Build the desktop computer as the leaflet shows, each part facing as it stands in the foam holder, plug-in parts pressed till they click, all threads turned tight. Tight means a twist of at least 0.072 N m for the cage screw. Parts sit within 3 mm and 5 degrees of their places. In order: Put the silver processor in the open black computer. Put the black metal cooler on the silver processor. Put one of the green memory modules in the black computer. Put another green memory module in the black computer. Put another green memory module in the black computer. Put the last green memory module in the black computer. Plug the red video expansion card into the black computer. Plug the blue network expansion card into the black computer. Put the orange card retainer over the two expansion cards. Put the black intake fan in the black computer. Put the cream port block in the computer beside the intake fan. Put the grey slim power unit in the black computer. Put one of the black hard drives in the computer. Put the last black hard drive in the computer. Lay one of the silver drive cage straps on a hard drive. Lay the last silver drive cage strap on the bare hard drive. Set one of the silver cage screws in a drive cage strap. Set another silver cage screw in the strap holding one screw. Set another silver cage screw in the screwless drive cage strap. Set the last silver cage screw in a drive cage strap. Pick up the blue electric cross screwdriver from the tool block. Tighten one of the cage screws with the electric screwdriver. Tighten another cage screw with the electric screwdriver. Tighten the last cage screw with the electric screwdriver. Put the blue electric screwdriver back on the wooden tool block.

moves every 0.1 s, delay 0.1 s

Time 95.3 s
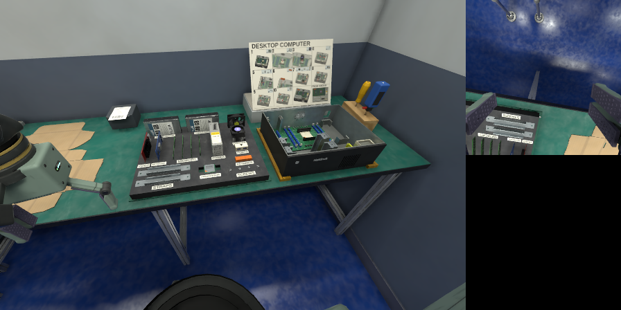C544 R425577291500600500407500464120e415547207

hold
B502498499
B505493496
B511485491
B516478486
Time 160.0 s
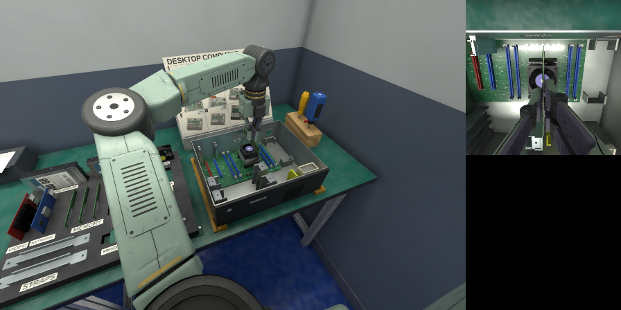C544 R516601382500600499593501536002e448546320

R539527516
R530531513
R518527508
R507519504
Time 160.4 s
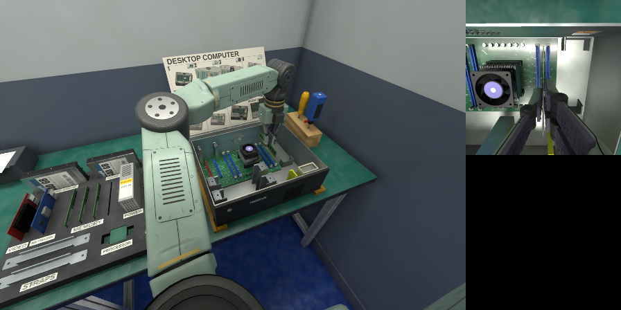C544 R531613388499600499593501536002e463552329

R500510501
hold
hold
R500499500
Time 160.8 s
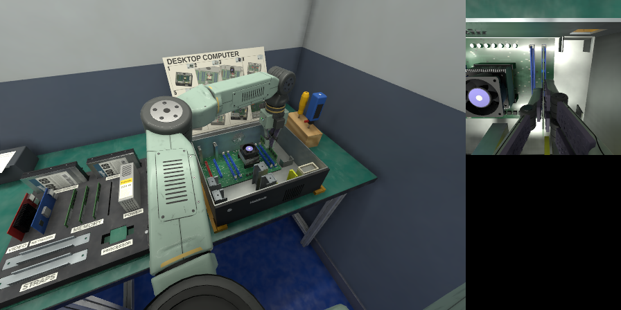C544 R532616389500600499593500536002e464555330

R500500500
R501502500
R501506500500499500500
R500511500
R500514500
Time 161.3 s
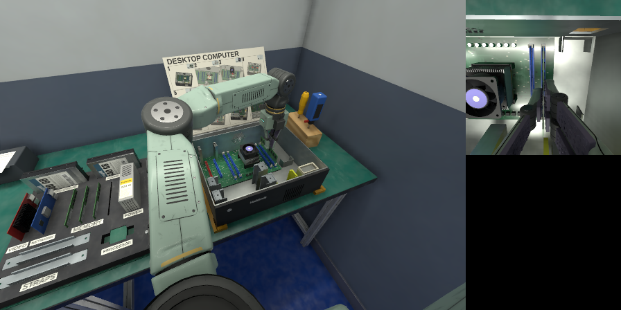C544 R532618389500600499593500537002e464556330

R500512500
R500508499
R500505500
hold
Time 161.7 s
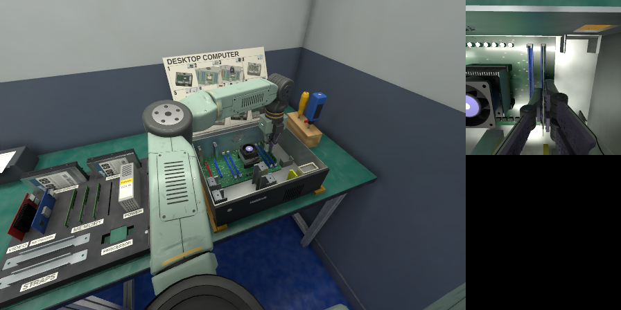C544 R532622389500600500593500537002e463557331

hold
hold
R500505499
R500508499
R500511500
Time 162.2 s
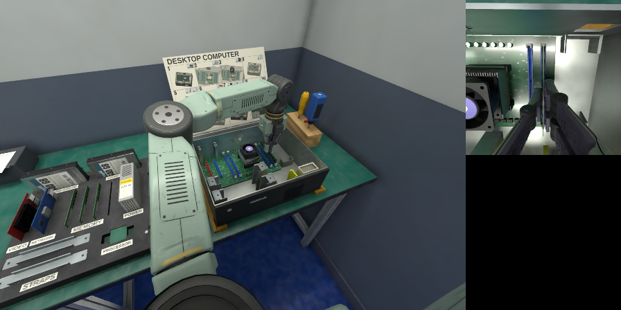C544 R532623389500600500593500537002e463558331

R500514500
hold
hold
R500505500
R500501500
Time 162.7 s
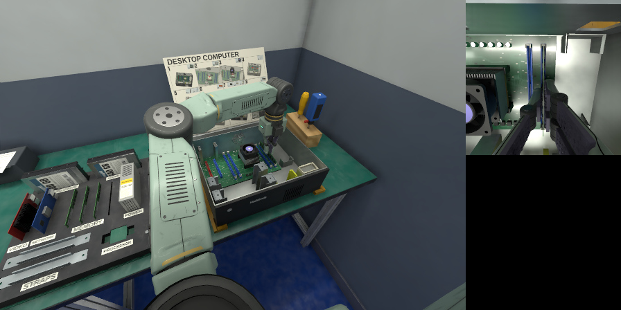C544 R532624389500600500593500536002e463559331

R500498500
R500497500
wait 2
R500498500
R500499500500500500510
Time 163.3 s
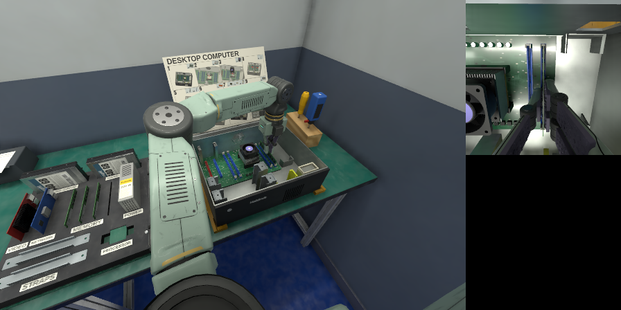C544 R532624389500600500593500536002e463558331

R500499500500500500503
hold
hold
hold
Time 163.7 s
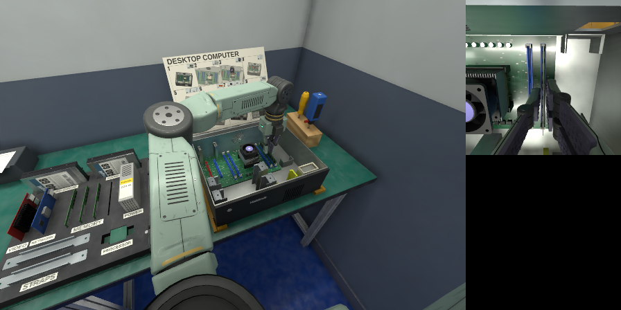C544 R532624389500600500593500536008e463558331

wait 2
R500494499
R499486499
R492473497
R484465494500500500510
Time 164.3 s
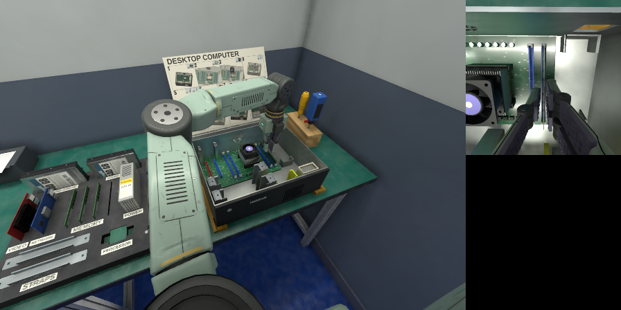C544 R532620388500600500593500536008e463557330

R470464488
R459471483
R452478481
R450483480
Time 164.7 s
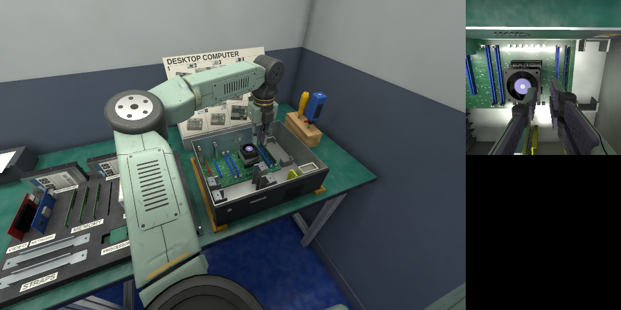C544 R518606383500600500593500536018e453549324

R449488480
R447490479
R447492479e462500467
R447494479
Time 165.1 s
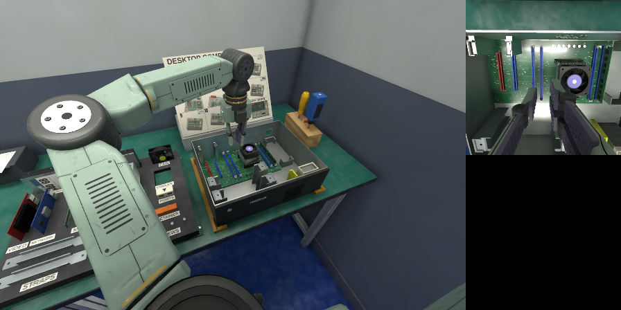C544 R496600374500600500593500536018e436545311

R446496479
R447497479
R448498479
R448498479
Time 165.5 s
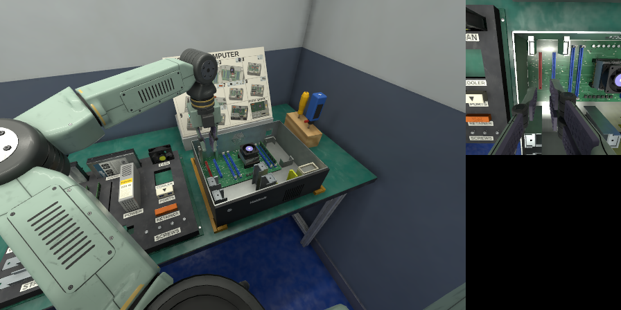C544 R474599365500600500593500536018e421546295

R448498479
R447499479
R448500479
R448501479
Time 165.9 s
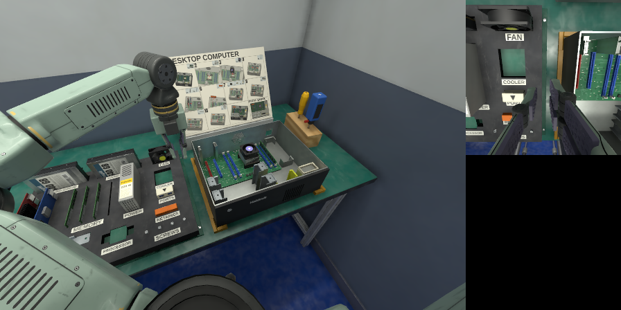C544 R451598356500600500593500536018e411547278

R447501479
R448502479
R447504479e490512468
R448505480
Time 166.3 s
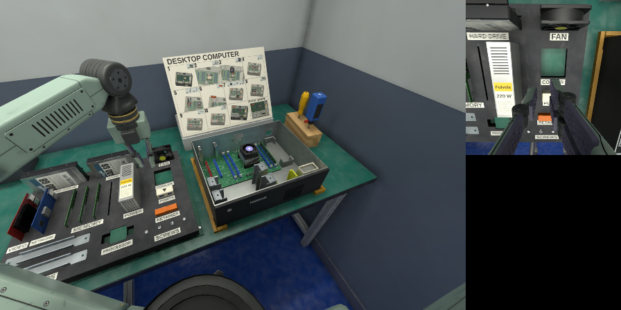C544 R428599347500600500593500536018e406550263

R449507480
R449510479
R450514480
R452518481
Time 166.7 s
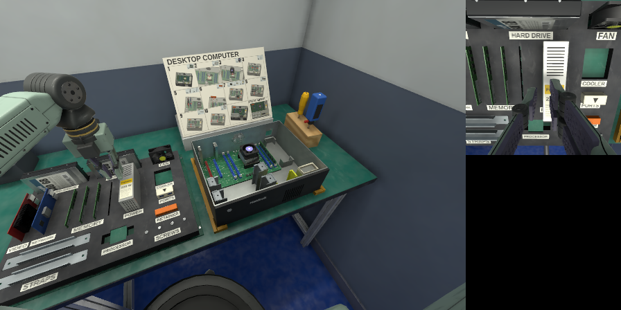C544 R406603338500600500593500536018e403555251

R460524484
R467529487
R480526492
R493518497
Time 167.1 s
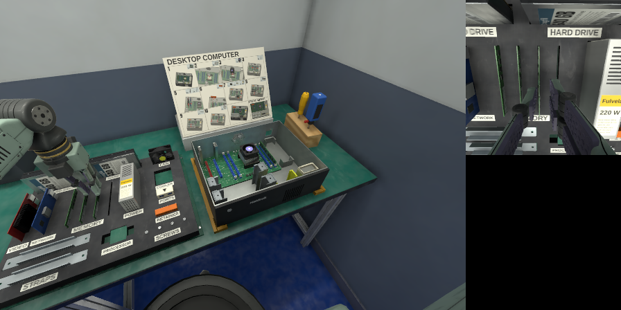C544 R390613332501600500593500536018e401562244

R499509499
R500503500
hold
hold
R500502500
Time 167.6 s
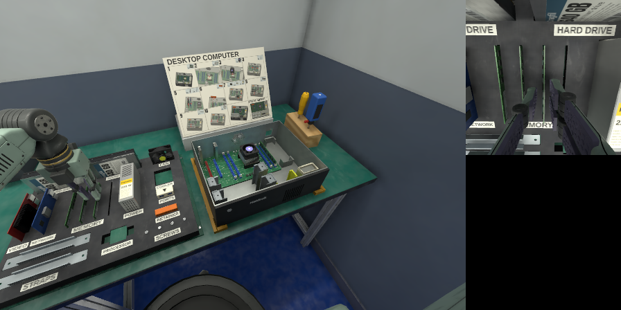C544 R389617332500600500593500536018e401564243

R500506500
R500511500
R500514501
R500512500501500500500
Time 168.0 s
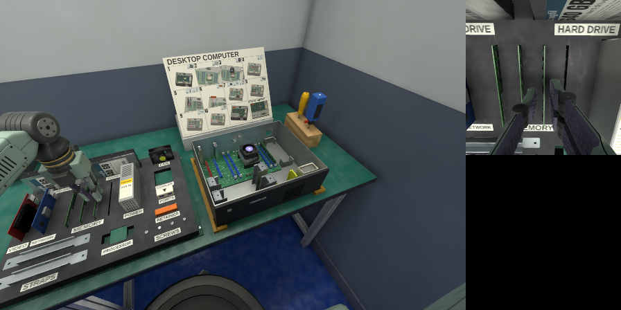C544 R389619332500600500593500536018e401565243

R500508500
hold
hold
R500500500500500500482
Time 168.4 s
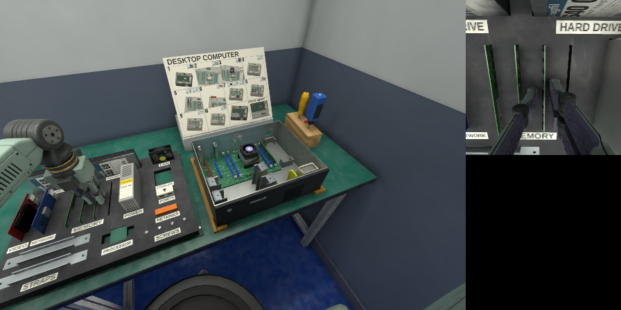C544 R389623332500600500593500536018e400567242

hold
hold
hold
hold
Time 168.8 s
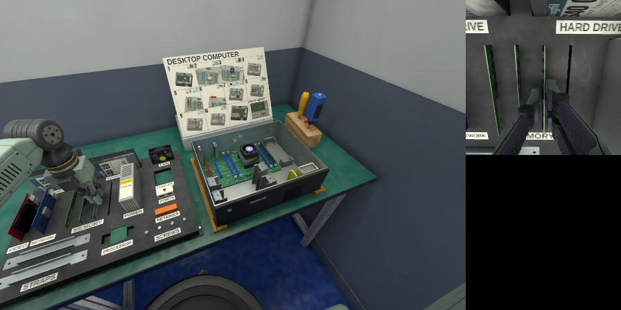C544 R389623332500600500593500536003e400567242

hold
hold
hold
R500494500
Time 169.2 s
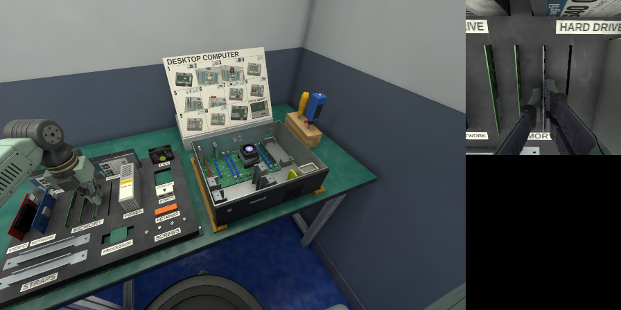C544 R389623332500600500593500536002e400567242

R500486500
R501475501
R503467501
R513464505
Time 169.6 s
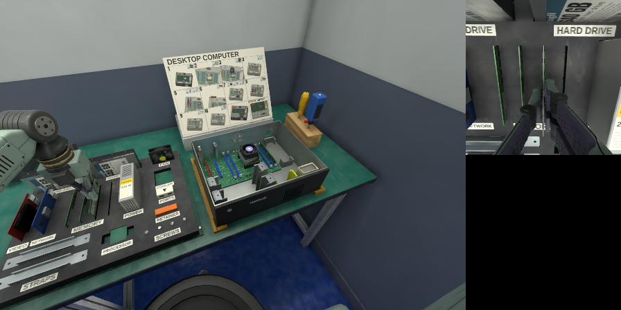C544 R389615332500600501593500536002e401564242

R525468510
R537473515
R545479518
R549485520
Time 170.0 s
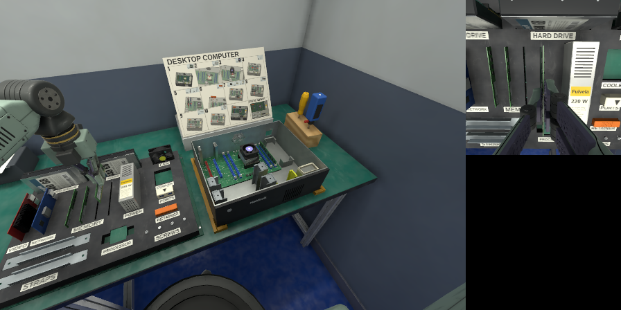C544 R401602336499600500593500536002e402556246

R550488521e503493524
R549491520
R550493520
R549494520
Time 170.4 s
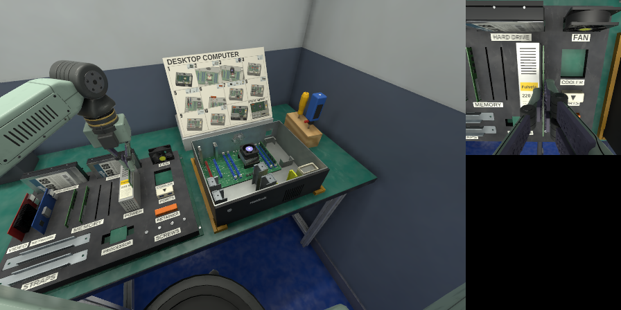C544 R422597345499600500593501536002e404552256

R550495520
R551496520
R550497520
R550498520
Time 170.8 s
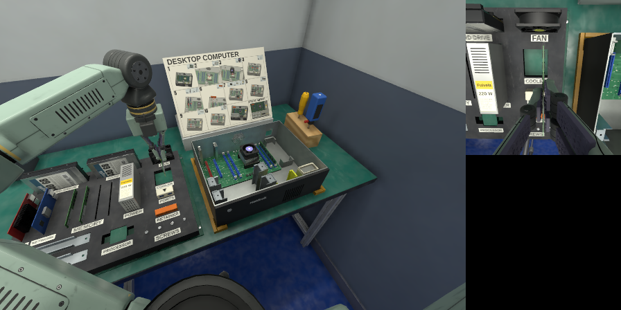C544 R444595354499600500593500536002e408548270

R549498520
R551499521
R551499521
R549500520
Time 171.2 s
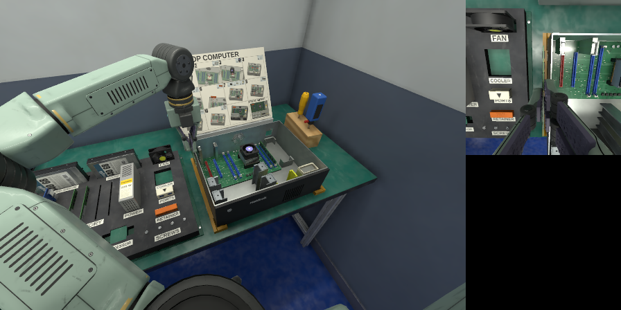C544 R466595362499600500593501536002e416544285

R550501520
R551502520
R550503520
R551505520e532504535
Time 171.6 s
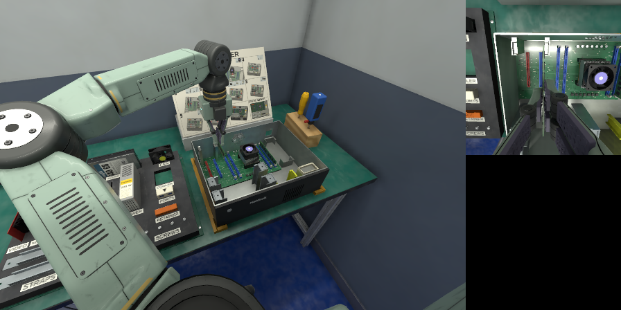C544 R487595371500600500593500536002e427542301

R548507520
R548510520
R548513519
R547519518
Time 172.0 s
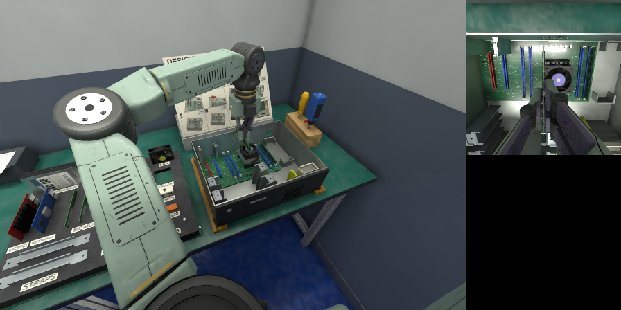C544 R509599379500600500593501536002e442544315

R543524518
R534530514
R525533510
R513528506
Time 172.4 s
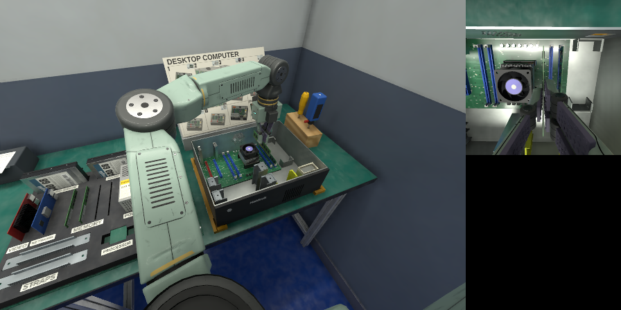C544 R525610386499600500593501536002e457549326

R505519503
R501509500
hold
hold
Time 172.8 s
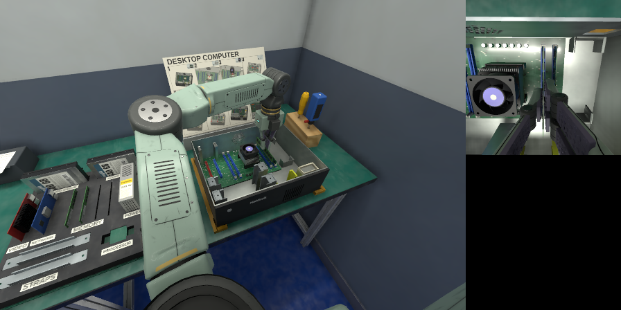C544 R528617387500600500593500536002e459554328

hold
R499502500
R499506501
R499511501
R500514500
